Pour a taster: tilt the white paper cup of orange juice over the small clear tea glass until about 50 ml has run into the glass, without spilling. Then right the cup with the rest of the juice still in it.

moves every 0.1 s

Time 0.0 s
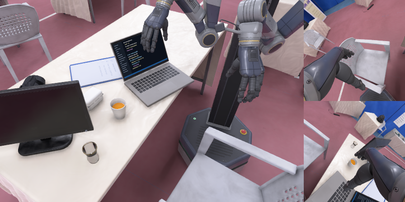C545 R506614449501600493445495417096t515488623i521606624m504606625r487607622l472604602e564623483 L569619387490599507486491599096t515512623i521394624m504394625r487393622l472396602e620611450

R501499501t500501500i500499500m500499500r500499500 L501499501
R501502501499501500500t500502500r500496500l500497502
R499505502498503499500t500513503i500493502m500496500r500496500
R494507503495505498500t500503501i500497501m500496500
R488508503491508497500
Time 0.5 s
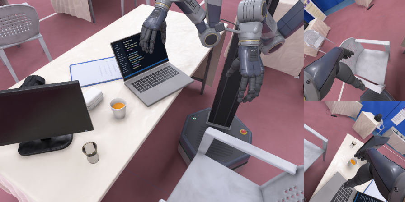C545 R504616450503599487440492420091t515495625i521601626m504602625r488602622l472601604e567623484 L569619387490599507486491599096t515512623i521394624m504394625r487393622l472396602e620611450

R483507502489511496500t500496499i500501500
R481504502489513495500
R481501501488513495500
R481500501487513495500 L502500500
R483499500488513495500
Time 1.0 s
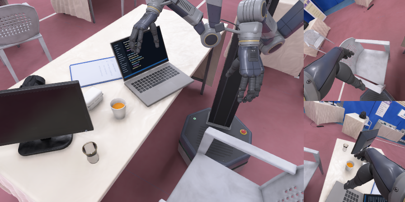C545 R493618449507593464422483439095t515492624i521602626m504602625r488602622l472601604e569623483 L569619387490599507486491599096t515512623i521394624m504394625r487393622l472396602e620611450

R484499500488514495500
R485499501488514495500
R486499500488513495500
R486499499488513496500
R486499499488513496500
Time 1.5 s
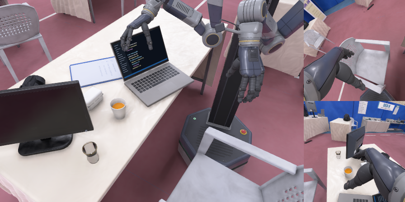C545 R485617448504582443408480465095t515492624i521602626m504602625r488602622l472601604e571623483 L569619387490599507486491599096t515512623i521394624m504394625r487393622l472396602e620611450

R487499499487513495500
R487499499487513495500
R487500498488513495500
R486500498488513495500
R486500497488513495500
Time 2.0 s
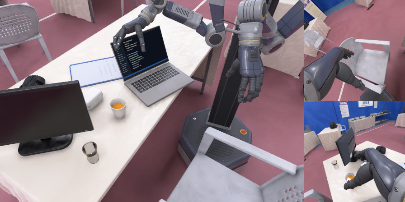C545 R476617446495566425401484493095t515492624i521602626m504602625r488602622l472601604e574622483 L569619387490599507486491599096t515512623i521394624m504394625r487393622l472396602e620611450

R486500496488513495500
R486502495488513495500
R486503494488514495500
R487504493488513495500
R488506490489512496500
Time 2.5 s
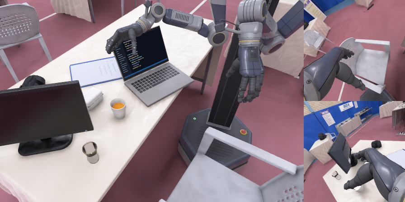C545 R467618442481549415402495520095t515492624i521602626m504602625r488602622l472601604e576622484 L569619387490599507486491599096t515512623i521394624m504394625r487393622l472396602e620611450

R491507491492509497500
R496506493494506498500
R500504496497503499500
hold
hold
R501499501
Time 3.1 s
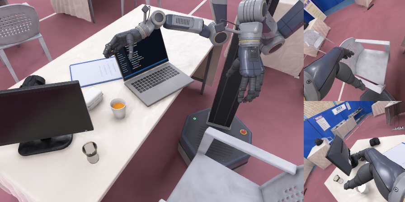C545 R465620439475543413404500527095t515492624i521602626m504602625r488602622l472601604e578622485 L569619387490599507486491599096t515512623i521394624m504394625r487393622l472396602e620611450

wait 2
R502498501
R502498502
hold
R501499501
hold
R501500500 L501500501
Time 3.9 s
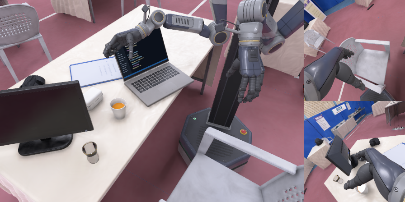C545 R465620439475543413404500527095t515492624i521602626m504602625r488602622l472601604e578622485 L569619387490599507486491599096t515512623i521394624m504394625r487393622l472396602e620611450

R501503500e500503499 L501503501e500503500
R502508500e500509499 L501508501e500509500
R502513501e500515500 L501514500e499515500
R501518501e500519500 L501519500e500519500
R501523501e501520500 L502523501e502522500
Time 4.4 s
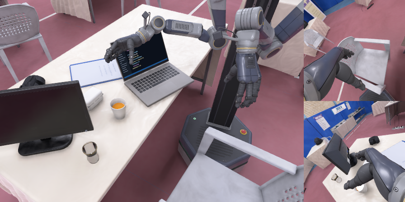C545 R465628439475543413404500527095t515492624i521602626m504602625r488602622l472601604e578627485 L569626387490599507486491599096t515512623i521394624m504394625r487393622l472396602e620617450

R501524501e501520500 L502525501e503523500
R501522501e501520500 L501522501e501521500
R501519501e500520500 L501519500e500520500
R501519500e500520500 L501519500e500520500
R501518500e500520500 L502519501e499520500
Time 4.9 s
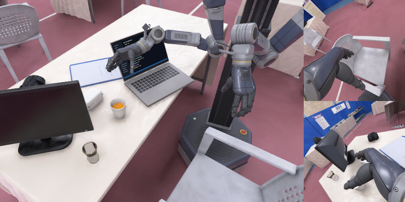C545 R465640439475543413404500527095t515492624i521602626m504602625r488602622l472601604e578638485 L569638387490599507486491599096t515512623i521394624m504394625r487393622l472396602e621629450

R501518501e500520500 L502519501e500520500
R502518501e500520500 L501518500e499519500
R502519501e500520500 L501519500e499520500
R501519500e500521500 L501520501e500521500
R501519500e500521500 L501520501e500521500
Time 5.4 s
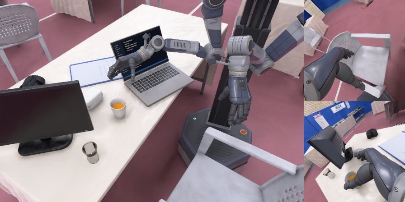C545 R465651439475543413404500527095t515492624i521602626m504602625r488602622l472601604e578649485 L569649387490599507486491599096t515512623i521394624m504394625r487393622l472396602e621640450

R501519501e500521500 L501519501e499520500
R501519501e500521500 L502519500e499520500
R501520500e500521500 L502520500e500521500
R501520500e500521500 L501520501e500521500
R501519501e500521500 L501520501e500520500
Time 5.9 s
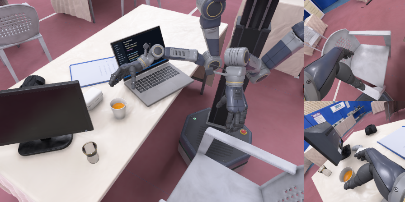C545 R465662439475543413404500527095t515492624i521602626m504602625r488602622l472601604e578661485 L569660387490599507486491599096t515512623i521394624m504394625r487393622l472396602e621651450

R501516501e499520500 L501517501e498519500
R501511501e499519500 L501511500e496516500
R501505500e499511500 L501505500e497509499
hold
hold
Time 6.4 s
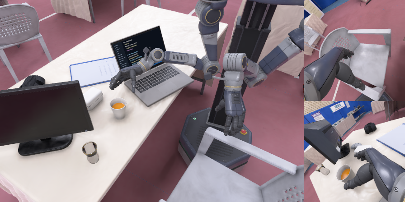C545 R465666439475543413404500527095t515492624i521602626m504602625r487602622l472601604e578668485 L569665387490599507486491599096t515512623i521394624m504394625r487393622l472396602e620658450

R502500501
hold
hold
R500501499
R500504496t500501500i500501499m500499500
R499509491t500504501r500498500l500499500
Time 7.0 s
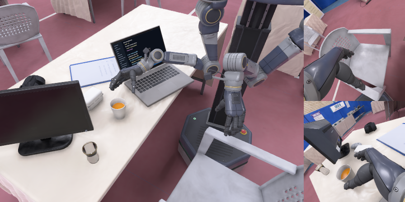C545 R465667438475543413404500527094t515492624i521601626m504602625r487602622l472601604e578668485 L569665387490599507486491599096t515512623i521394624m504394625r487393622l472396602e620658450

R497514485499501500500t500508502i500499500m500498500r500495500l500497502
R496517482t500504500i500500499m500495500l500498501
R496519481t500503500i500500499m500495500r500496500l500501500
R496519481i500496499m500495500r500495500l500499500
R496518481t500503499i500497498m500495500l500498501
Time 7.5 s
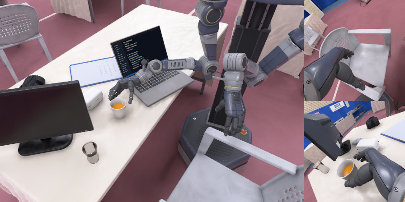C545 R462677429475543413404500528082t515498625i521595627m504596625r488596622l472600605e575668486 L569665387490599507486491599096t515512623i521394624m504394625r487393622l472396602e620658450

R497515484t500501499i500499498m500499500r500498500l501496502
R498512488t500505500i500507499m500498500r500499500l500497501
R499508492t500501500i500500499r500499500
R500504496i500497500
R500502499l500499500
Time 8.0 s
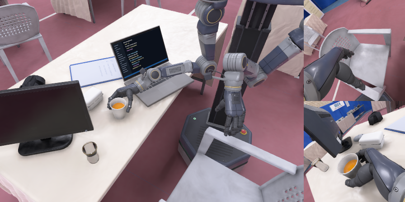C545 R460683422475543413404500528076t515502624i521593625m504593625r488593622l472594607e572669486 L569665387490599507486491599096t515512623i521394624m504394625r487393622l472396602e620658450

Rl501498501
hold
Rt500505500i500496500m500495500r500495500l500490502
Rl500492501
Rt500505500i500496500m500495500r500495500
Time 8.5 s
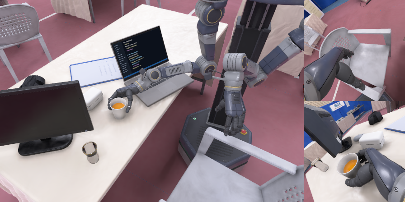C545 R460683422475543413404500528069t515505624i521589626m504589625r488589622l473585609e572669486 L569665387490599507486491599096t515512623i521394624m504394625r487393622l472396602e620658450

Rt500505500i500496500m500495500r500495500l500496500
Rt500505500i500496500m500495500r500495500l500495500
Rt500505500i500496500m500495500r500495500l500495500
Rt500499500i500495500m500495500r500495500l500496500
R501499500i501500500m500495500r500495500l500495500
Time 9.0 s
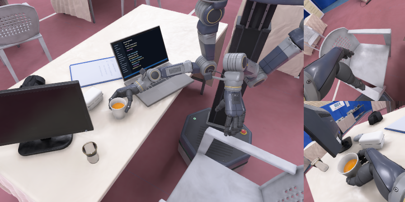C545 R460683422475543413404500528060t515509624i521585626m504583625r488582622l473579609e572669486 L569665387490599507486491599096t515512623i521394624m504394625r487393622l472396602e620658450

Rt500502500m499500500l500502500
Rt500509500i500499500m500501500
Rt500514500i499495500m500500499
Rt500513499m500497499
Ri500492499m500494499r500499500
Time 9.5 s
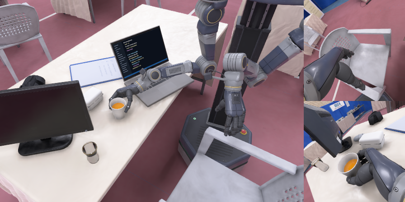C545 R460683422475543413404500528057t515512625i521584626m504583625r488579622l473580609e572669486 L569665387490599507486491599096t515512623i521394624m504394625r487393622l472396602e620658450

Rr500498500l500499500
Rt500510499
R501499501i500494500
Rr500498500
R501498501t500512499i500493500m500495500l500498500
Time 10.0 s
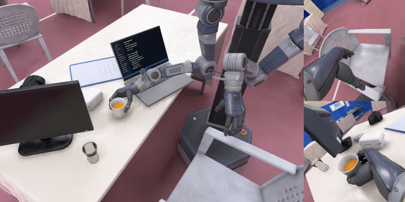C545 R460683422475543413404500528053t515513624i521582625m504580625r488577622l473580609e572669486 L569665387490599507486491599096t515512623i521394624m504394625r487393622l472396602e620658450

R501493500
R501485499500500499500
R502473494
R502465488501502499500
R501464479501504497500t502511499m500496499r500498500l500499500
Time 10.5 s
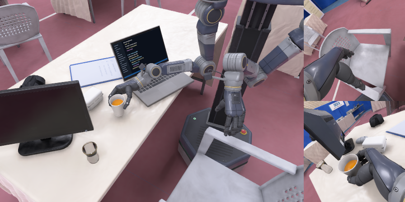C545 R460674420474544414404501529050t514515624i521581625m504579625r488577622l473578609e570669486 L569665387490599507486491599096t515512623i521394624m504394625r487393622l472396602e620658450

R501466470501507496500t502512499i500493500m500494499l500498500
R501472464501509495500
R500477460501510495500
R500482458501510494500t502511499i500493499r500498499l500499500
R500485456501511494500
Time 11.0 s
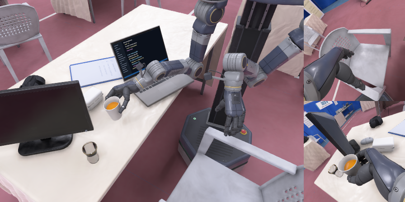C545 R460660400466549420411509544048t515516624i521579626m504577625r488575622l472576609e551668480 L569665387490599507486491599096t515512623i521394624m504394625r487393622l472396602e620658450

R500489455501512494500t501512498l500498500
R499492455501512494500
R498495455501511494500e466479459
R498497456501510494500
R496500459501509494500
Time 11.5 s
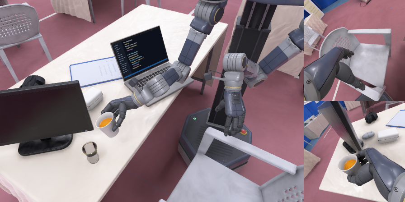C545 R458657375455555429424518562046t515517624i521579625m504577625r488574621l472574609e532659458 L569665387490599507486491599096t515512623i521394624m504394625r487393622l472396602e620658450

R495502464500507495500
R496503476500505497500
R498502487
R499500495
R501499500500500500500
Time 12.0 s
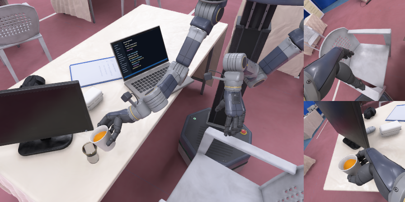C545 R455659363453557433430521568045t515518624i521579625m504577625r488574621l472574609e528650446 L569665387490599507486491599096t515512623i521394624m504394625r487393622l472396602e620658450

hold
R501498501
hold
hold
hold
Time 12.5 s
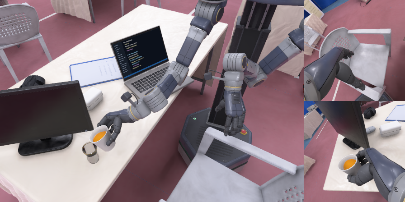C545 R455659363453557433430521568045t515518624i521579625m504577625r488574621l472574609e528650446 L569665387490599507486491599096t515512623i521394624m504394625r487393622l472396602e620658450

hold
hold
hold
hold
hold
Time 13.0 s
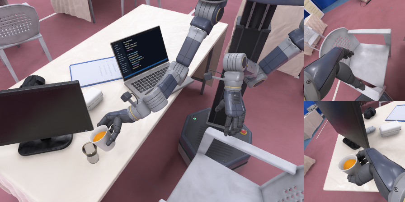C545 R455659363453557433430521568045t515518624i521579625m504577625r488574621l472574609e528650446 L569665387490599507486491599096t515512623i521394624m504394625r487393622l472396602e620658450

hold
hold
hold
hold
hold
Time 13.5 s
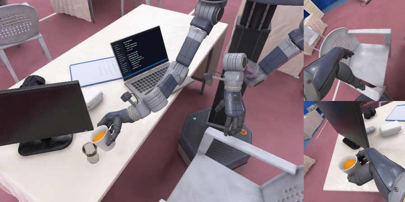C545 R455659363453557433430521568045t515518624i521579625m504577625r488574621l472574609e528650446 L569665387490599507486491599096t515512623i521394624m504394625r487393622l472396602e620658450

hold
hold
hold
R500501500498502499500
R497504500497503497500
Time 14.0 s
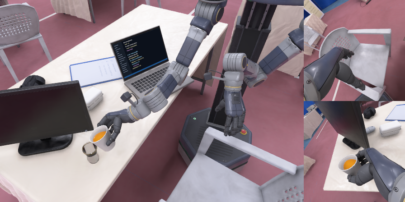C545 R455659363452557433431522569045t515518624i521579625m504577625r488574621l472574609e528650446 L569665387490599507486491599096t515512623i521394624m504394625r487393622l472396602e620658450

R494506501498503493500
R493507502499502488500
R493507501499500485500
R493506501499500483500
R496503501500500481500
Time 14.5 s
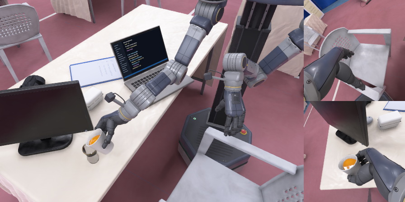C545 R451664363464565433440539570045t515518624i521579625m504577625r488574621l472574609e525645442 L569665387490599507486491599096t515512623i521394624m504394625r487393622l472396602e620658450

R499501501500500481500
R502501501499500481500
R505501501499500482500
R506500500500500487500
R506500501500500493500
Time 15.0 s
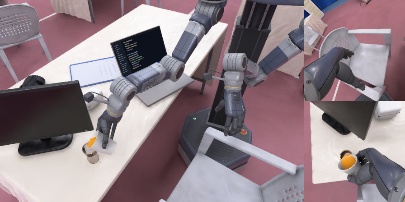C545 R453666363487572432456557569045t515518624i521579625m504577625r488574621l472574609e520636437 L569665387490599507486491599096t515512623i521394624m504394625r487393622l472396602e620658450

R504499501500500496500
R502498501500500496500
R501497501500500496500
R500498501500500496500
R500497501500500496500
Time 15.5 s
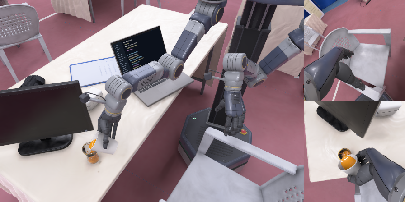C545 R453666363493573432461560569045t515518624i521579625m504577625r488574621l472574609e519633435 L569665387490599507486491599096t515512623i521394624m504394625r487393622l472396602e620658450

R501497501500500496500
R501497501500500496500
R500498501500500496500
R499497501500500496500
R498497501
